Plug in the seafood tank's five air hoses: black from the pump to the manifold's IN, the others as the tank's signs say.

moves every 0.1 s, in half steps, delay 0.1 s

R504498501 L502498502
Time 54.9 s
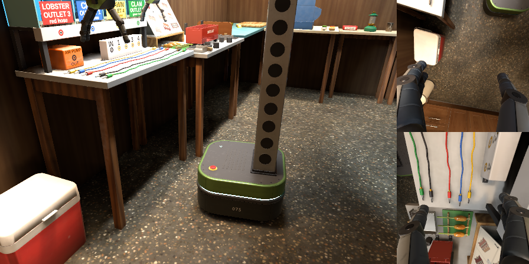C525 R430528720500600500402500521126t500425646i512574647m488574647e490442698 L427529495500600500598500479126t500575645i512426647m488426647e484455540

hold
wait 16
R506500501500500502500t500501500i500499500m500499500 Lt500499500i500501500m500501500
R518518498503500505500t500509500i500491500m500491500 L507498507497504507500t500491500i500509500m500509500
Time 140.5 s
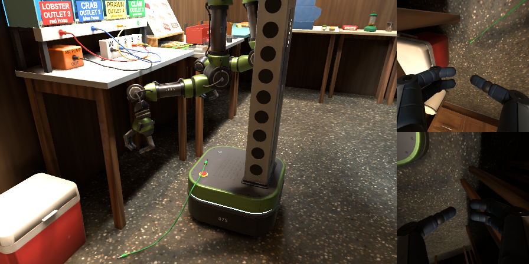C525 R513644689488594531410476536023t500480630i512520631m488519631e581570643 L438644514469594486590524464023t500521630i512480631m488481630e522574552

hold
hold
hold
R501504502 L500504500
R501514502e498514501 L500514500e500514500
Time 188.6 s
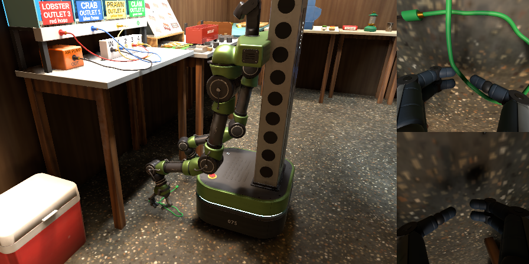C525 R492764660499597524411488544023t500480630i512520630m488519631e558675649 L448763568482598488591512461023t500521629i512480631m488481631e517675551

R496522495 L498524490
hold
hold
hold
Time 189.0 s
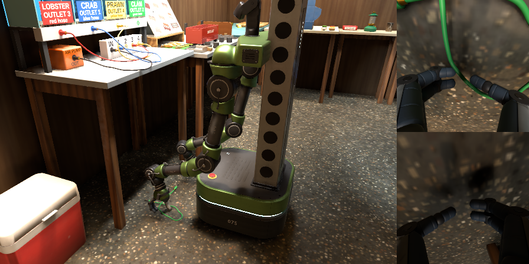C525 R491768659500597523411490545023t500480630i512520630m488519631e553674649 L448767565482597485591511461023t500521629i512480631m488481631e514674551

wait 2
L501500502 B500501500
L502500506 B500503500
L504500509 B500505500
L506498515 B500507500
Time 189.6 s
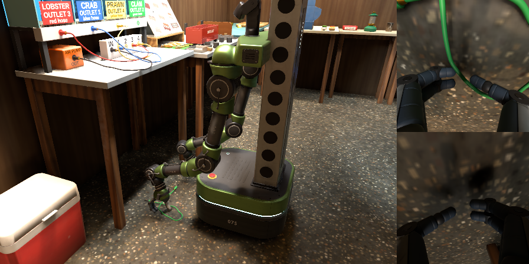C525 R491767658500597523411490545023t500480630i512520630m488519631e553674649 L448768565482597485591511461023t500521629i512480631m488481631e514674551

L509498518 B500508500
L511498522 B500510500
L511500523 B501511500
L511500528 B501513500
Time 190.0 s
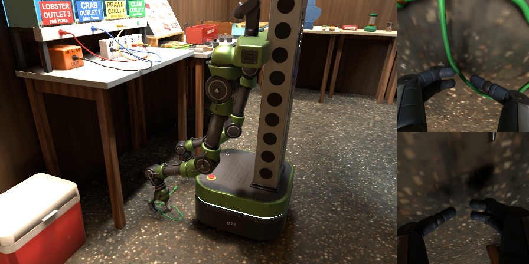C525 R490767655500597523411490545023t500480630i512520630m488519631e552674646 L448767565482597485591511461023t500521629i512480631m488481631e513674548

L512500532 B500514500
L513498533 B500515500
L516498535500500500500 B500516500
L515498537 B501516500
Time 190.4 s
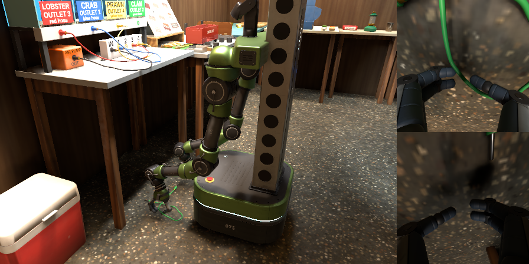C525 R488767651500597523411490545023t500480630i512520630m488519631e549674640 L448768565482597485591511461023t500521629i512480631m488481631e511674544

L515498537 B501516500
L515498537 B500516500
L517500536 B500516500
L516500535 B500516500
